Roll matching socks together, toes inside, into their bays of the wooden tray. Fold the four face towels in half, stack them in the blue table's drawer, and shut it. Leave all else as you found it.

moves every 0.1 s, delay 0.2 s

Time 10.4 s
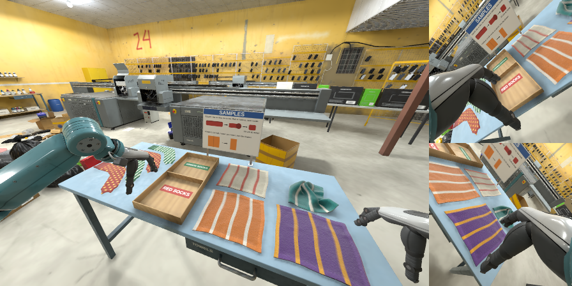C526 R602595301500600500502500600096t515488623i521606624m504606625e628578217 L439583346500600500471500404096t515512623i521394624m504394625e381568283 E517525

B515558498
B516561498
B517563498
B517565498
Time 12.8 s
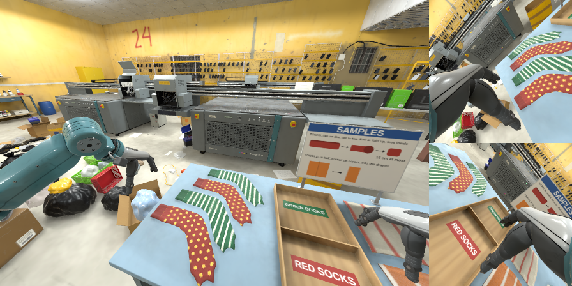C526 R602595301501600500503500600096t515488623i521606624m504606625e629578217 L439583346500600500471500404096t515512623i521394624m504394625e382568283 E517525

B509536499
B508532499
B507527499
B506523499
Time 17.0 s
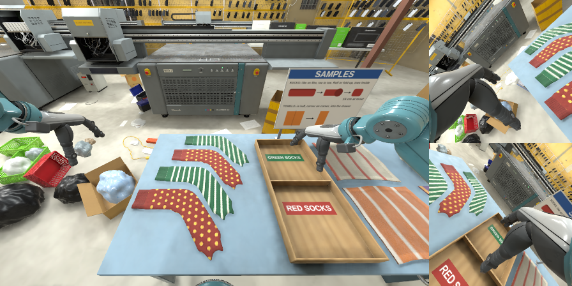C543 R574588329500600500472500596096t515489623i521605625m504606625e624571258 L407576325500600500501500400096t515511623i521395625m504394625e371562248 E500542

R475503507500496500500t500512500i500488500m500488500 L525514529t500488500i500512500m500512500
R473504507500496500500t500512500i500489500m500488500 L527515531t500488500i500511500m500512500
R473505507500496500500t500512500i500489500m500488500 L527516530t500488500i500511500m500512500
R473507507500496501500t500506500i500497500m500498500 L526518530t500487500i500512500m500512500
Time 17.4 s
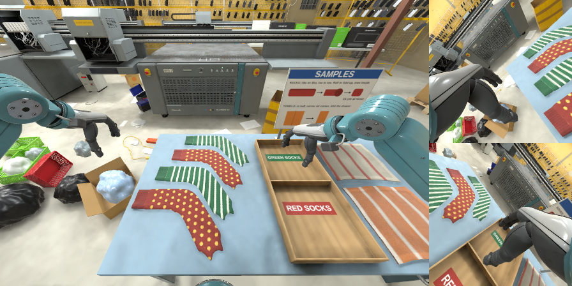C543 R565589331501600500468500595076t515501624i521591625m504593625e620574263 L415581334500600499501499400075t515499624i521409626m504407625e376568258 E500542

R473509507500496501500t501517499i500490499m500495499 L526520530t500495500i500501500m500501500
R473510506500496500500t500503500i500498500m500497500 L525521529t501485498i500508499m500504499
R473511506500496500500t500511499i500492499m500494499 L525522528t500499500i500503500m500504500
R473514506500496500500t499495500i500502500m500498500 L524523527t500494500i500506500m500504500
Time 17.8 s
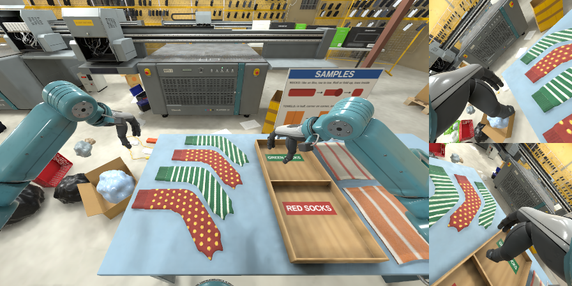C543 R553592334500600500462500593053t516515624i521581625m504585625e613578270 L426589348500600499501499400054t515487624i521419626m504417625e387573270 E500542

R473516506500496500500 L523525526t501484497i500513498m500509499
R474517506501496500500m500501501 L522527526t499500500i500501500m500501500
R474518506501495501500 L521529525t499505500i500497500
R474521506500495501500 L520531523
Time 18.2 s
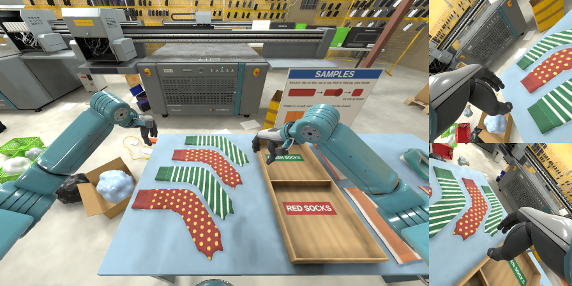C543 R540600337501600500456500590053t515513624i521581625m504582625e603583276 L438601361500600499501499400030t516473623i521430624m504425625e401578280 E500542

R474524505500496500500 L519532522
R475528504500496500500 L517533520
R477532504500496500500 L515534518
R480536504501497500500 L512534515
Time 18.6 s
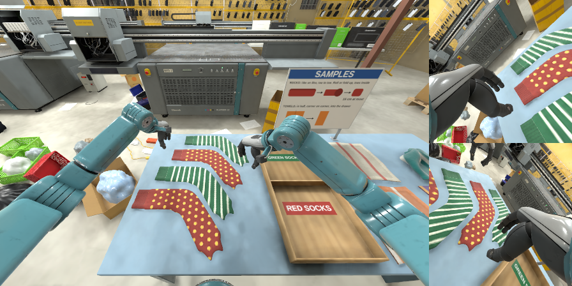C543 R530608339500600500451500587055t515512624i521582625m504582626e597586278 L445613370500600499501499400045t515483624i521423625m504422625e409581283 E500542

R483539503501497500500 L510532512
R486538502500497501500 L508529509
R488534501500498501500 L506526507
R492526501 L504520504
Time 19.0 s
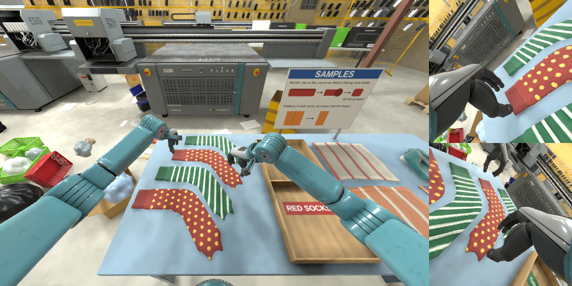C543 R521626341500600500446500584055t515512624i521582625m504582626e590594276 L450628376500600499501499400045t515483624i521423625m504422625e420584286 E500542

R495518501501499500500 L502513502
R497509500 L501506501
hold
hold
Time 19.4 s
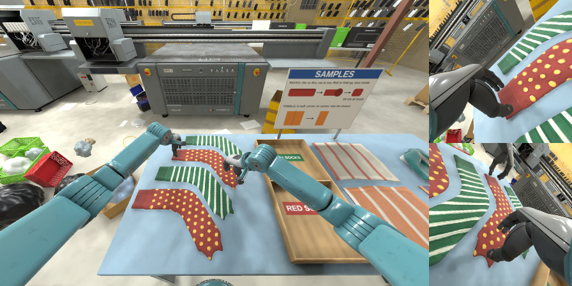C543 R519635341500600500445500583055t515512624i521582625m504582626e587596274 L452635378500600500501500400045t515483624i521423625m504422625e423585286 E500542

R500502501 L500502501
R500504502 L500504501
R500506502 L500506501
R500507503499500500500 L500507501
R500506503 L500506502
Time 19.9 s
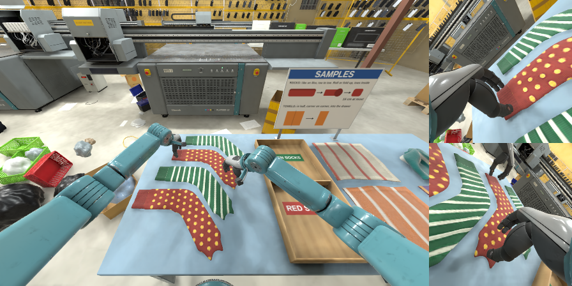C543 R519635341500600500445500583055t515512624i521582625m504582626e587597274 L452636378500600500501500400045t515483624i521423625m504422625e423585287 E500542

R500504502 L500504501
L500501501501500500500
L500500500
hold
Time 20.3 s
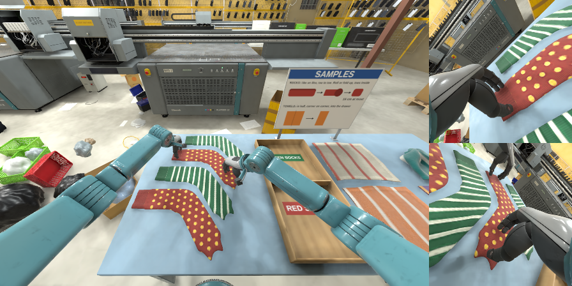C543 R519638342500600499445500583055t515512624i521582625m504582626e586597274 L452638378500600500501500400045t515483624i521423625m504422625e425585287 E500542

hold
hold
R500501500 L500502500
R500502500 L500503500
R500503500 L500504500
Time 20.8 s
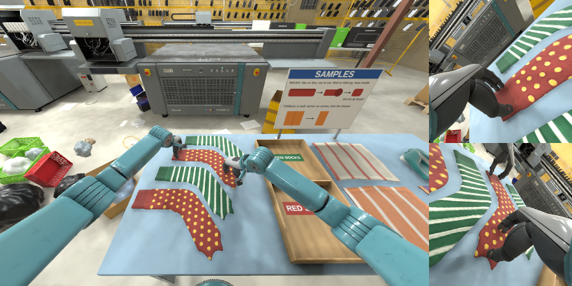C543 R519638342500600499445500583055t515512624i521582625m504582626e586597274 L452638379500600501501501400045t515483624i521423625m504422625e424586287 E500542

R500503500 L500503500
R500503500 L500503500
R500503500 L500503500
R500504500 L500504500
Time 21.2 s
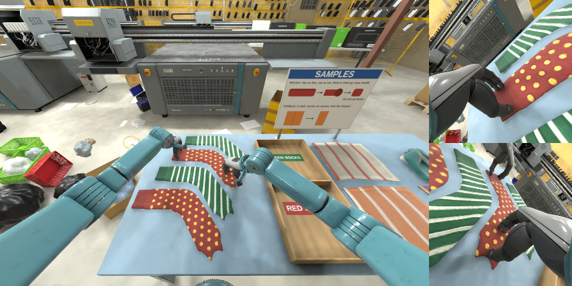C543 R519639342500600499445500583055t515512624i521582625m504582626e586597274 L452639379500600501501501400045t515483624i521423625m504422625e425586286 E500542

R500504500 L500504500
L500505500
R500504500 Lt501500501
Lm500500501
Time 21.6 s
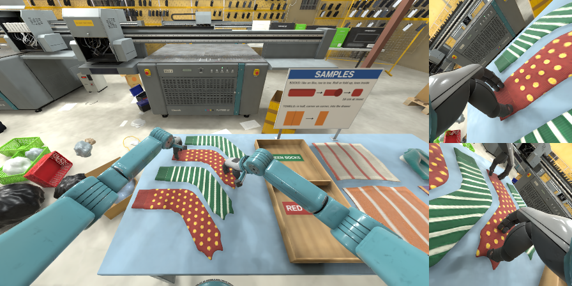C543 R519640343500600500445500583054t515512624i521582625m504582625e586598274 L452640379500600501501501400045t515484624i521423625m504423625e425586287 E500542

Li500499501
hold
L500505499
Li500498500
Rt500504500i500497500m500498500 Lt501497500i500504500m500503500
Rt500506500i500495500m500495500 Lt501495500i500506500m500505500
Lm500506500
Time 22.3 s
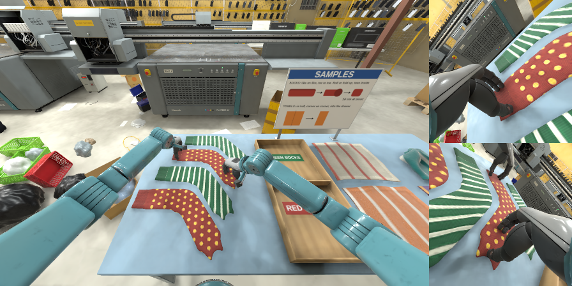C543 R518640343499600500445499583054t515512624i521581625m504581625e586598274 L452640379500600501501501400045t514483625i521423626m504423626e425586287 E500542

Rt500505500i500495500m500495500 Lt501495500i500507500m500505500
Rt500504500i500495500m500496500 L499504499t500495500i500507500m500505500
Rm500496500 Lt500495500i500507500m500505500
R500504499t500503500i500496500m500496500 Lt500495500i500507500m500505500
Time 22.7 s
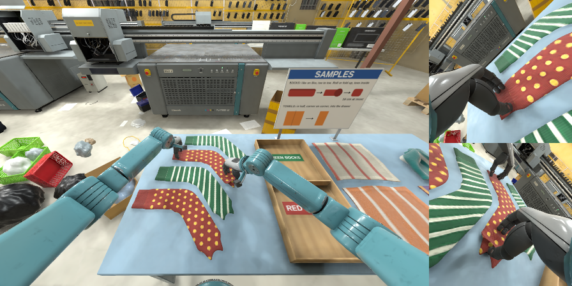C543 R518640343499600500445499583043t515518624i521576625m504576625e586598274 L452640379500600501501501400033t515479625i521431626m504430625e425586287 E500542

Rt500504500i500496500m500496500 L499505499t500494500i500507500m500505500
Ri500496500m500496500 Lt500494500i500507500m500505500
Rt500504500i500496500m500496500 Lt500494500i500507500m500505500
R501505500t500504500i500496500m500496500 Lt500494500i500507500m500505500
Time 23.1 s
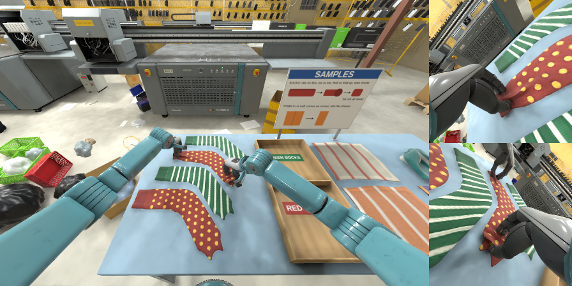C543 R518640343499600500445499583036t515521624i521572625m504572625e585598274 L452640379500600501501501400022t515474625i521438626m504435625e425586287 E500542

Rt500504500i500496500m500496500 Lt500494500i500507500m500505500
R501504499t500504500i500496500m500496500 Lt500494500i500508499m500505500
Rt500504500m500496500 L500505499t500494500i500508499m500505500
Rt500504500i500496500m500496500 Lt500493499i500507498m500505500
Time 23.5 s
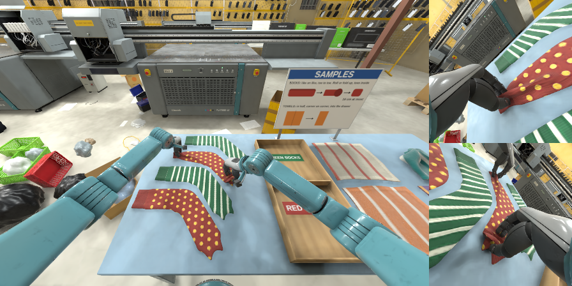C543 R518640343499600500445500583027t515525624i521567625m504568625e585598274 L452640379500600501501501400007t515467625i521447626m504442625e425586287 E500542

Rt500504500m500496500 L499504500t500493500m500505500
Rt500504500i500497500m500496500 L499504500t500497499i500502499m500505500
Rt500504500i500497500m500496500 Lm500506500
Rt500504500i500497500m500496500 Lm500506499
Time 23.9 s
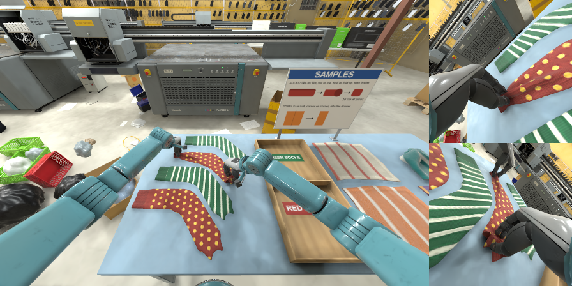C543 R518640343499600500445500583019t515529624i521564625m504564625e585598274 L452640379500600501501501400001t515465626i521450626m504447626e425586287 E500542

Rt500505500i500497500m500496500 Lt501486496i499505498m500502498
Rt500505500i500497500m500496500 Lt503472490i498513494m500505496
Rt500505500i500497501m500496501 Lt505460482i497521489m501509493
Rt500505500i500497501m500496501 L499505500t505458480i496523488m501511494
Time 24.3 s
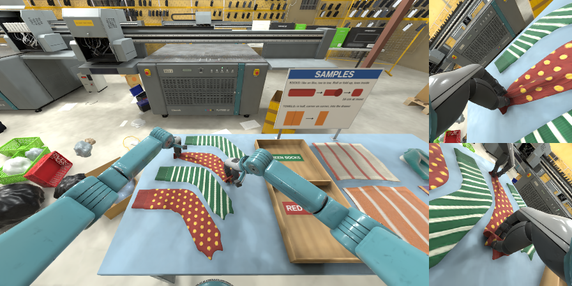C543 R518640343499600500445500583012t515533624i521560625m504560625e585598274 L452640379500600501501501400001t515467625i521452625m504450625e425586287 E500542

R501505500t500505500i500496500m500495500 Li494521489
Rt500505500i501494500m500494500 Li495523488
R501505499499500499500t500506500i501494500m500494500
Rt500508500i500494500m500499500 Lt506459479i496524487
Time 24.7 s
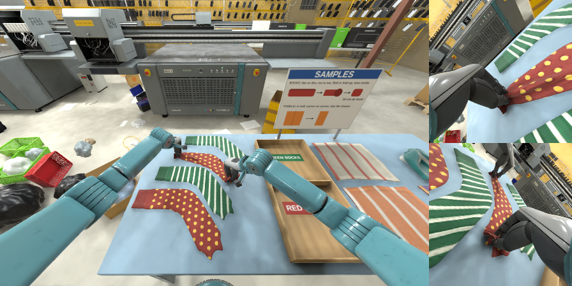C543 R518640343499600500445499583003t515538625i521556626m504555626e585598274 L452640379500600501501501400000t514465625i522451625m506450625e425586287 E500542

R501505499t500505499i500493499 L499504500
Rt501511496m500495498
R501505500t502526490i498482493m500488496
Rt504539482i496474488m501484493 L499505500
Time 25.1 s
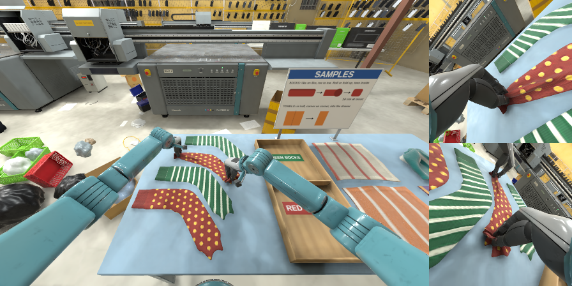C543 R518640343500600500445500583001t515538626i522553627m504555626e585598274 L452640379500600501501501400000t514464625i522451625m506450625e425586287 E500542

Rt505543479i496472486m501484492
R501504499m500485492
hold
hold
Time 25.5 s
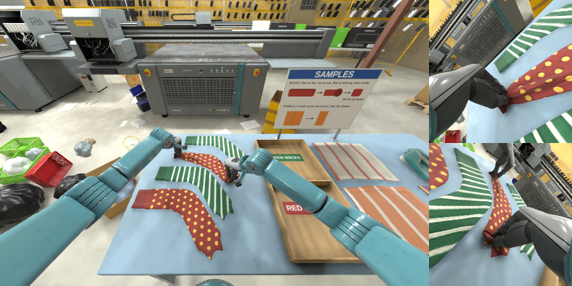C543 R518640343500600500445500583000t516538626i522552626m506552626e585598274 L452640379500600501501501400000t514464625i522451625m506450625e425586287 E500542

R501504500 L499504500
R501505500
hold
hold
R501504500 L499505500
hold
hold
hold
R501505500
hold
hold
R501504500 L499504500
hold
L499505500
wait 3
R501499500 L499499500
R501492499 L498492499
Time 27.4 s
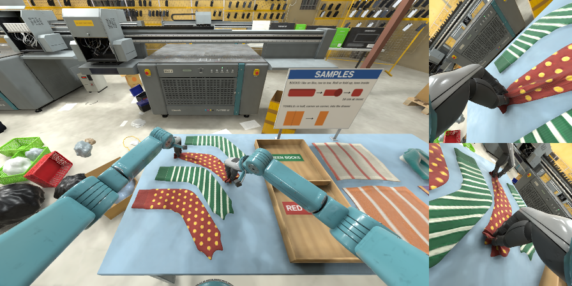C543 R518640343500600500445500583000t516539626i522552626m505551626e585598274 L452640379500600501501501400000t514464625i522451625m506450625e425586287 E500542

R500483499 L498483499499500500500
R500476498 L499476498
R500474498 L500474498
R499475497 L499474498
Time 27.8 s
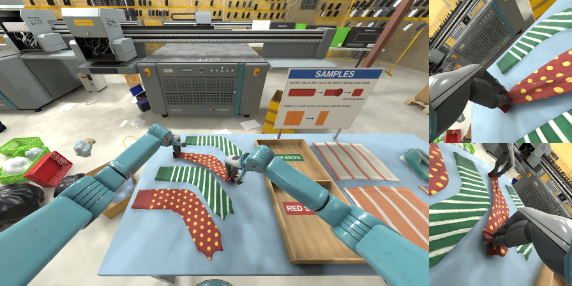C543 R518635342500600500445500583000t516539626i522553626m505550625e586597275 L452635378500600500501500400000t514464625i522451625m506450625e424585286 E500542

R498475496 L498474497
R498475495 L498475495
R497475493 L497476493
R496477492 L496477492
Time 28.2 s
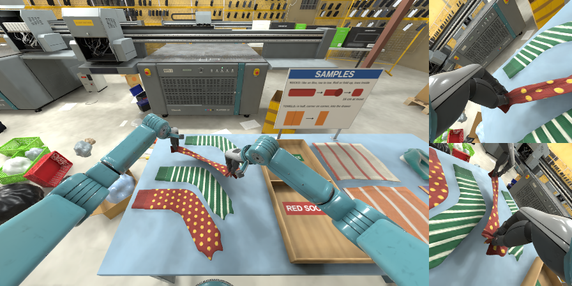C543 R518624341500600500445500583000t516539626i522553626m505550625e587594277 L451624377500600500501500400000t514464625i522451625m506450625e421583287 E500542

R495478490 L496477491
R495478489 L495478490
R495480489 L495480489
R495482489 L495482489
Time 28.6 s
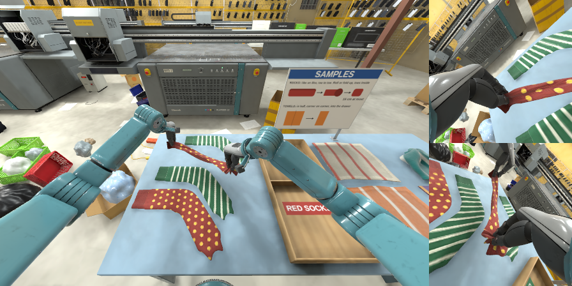C543 R516612336500600500445500583000t516539626i522553626m505550625e587591280 L449612373500600500501500400000t514464625i522451625m506450625e415581286 E500542

R496486491 L496487491
R498492494 L497492494
R499497497 L499496497
hold
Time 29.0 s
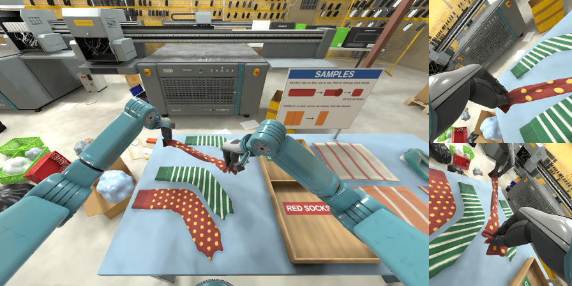C543 R514606332500600500445500583000t516539626i522553626m505550625e586590282 L448606369500600500501500400000t514464625i522451625m506450625e412581285 E500542

hold
hold
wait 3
B496501500
B485504500
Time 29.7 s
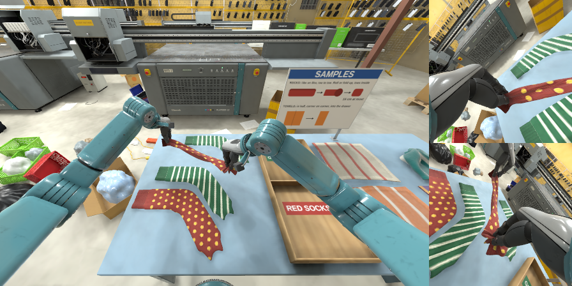C543 R514606332500600499445501583000t516539626i522553626m505550625e586589282 L448606368500600500501500400000t514464625i522451625m506450625e412580285 E500542

R500499499 L499499499 B471508500
B459511500
B451513500
B448514500
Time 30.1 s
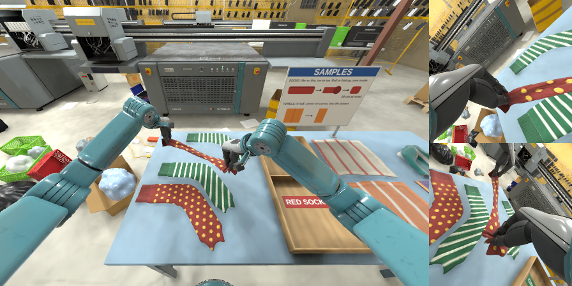C543 R514606332500600499445501583000t516539626i522553626m505550625e586589284 L447606368500600499501499400000t514464625i522451625m506450625e412580287 E500542

B450513500
B457511500
B468508500
B482505499
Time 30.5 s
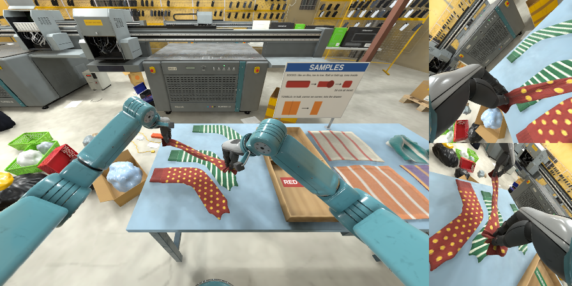C543 R514606332500600500445500583000t516539626i522553626m505550625e586590283 L447606369500600500501500400000t514464625i522451625m506450625e412581286 E500542

hold
hold
hold
hold
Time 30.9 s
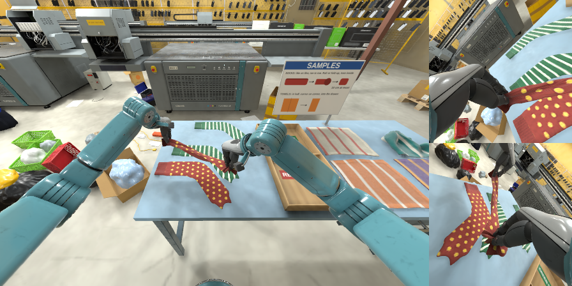C543 R514606332500600500445500583000t516539626i522553626m505550625e586589282 L447606369500600500501500400000t514464625i522451625m506450625e412580285 E500542

hold
hold
hold
hold
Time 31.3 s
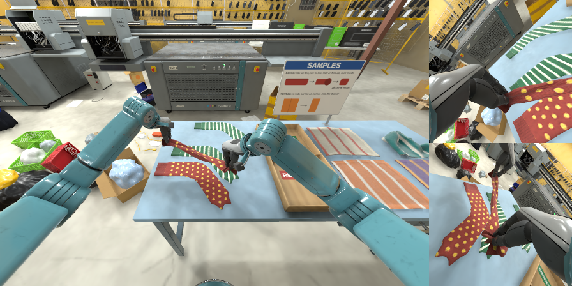C543 R514606332500600499445500583000t516539626i522553626m505550625e586589282 L447606368500600500501500400000t514464625i522451625m506450625e412580285 E500542

hold
R498504504 L499504501
R495508509 L498508502
R493512514 L498513503
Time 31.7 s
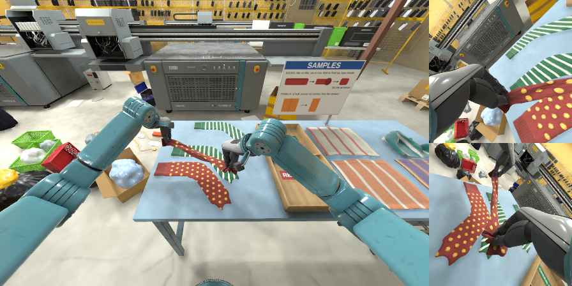C543 R514606332500600499445500583000t516539626i522553626m505550625e586589282 L447606369500600500501500400000t514464625i522451625m506450625e412580285 E500542

R491515517 L497515504
R491515518 L497516504
R492514516501500500500 L497514504
R494510512 L498511503
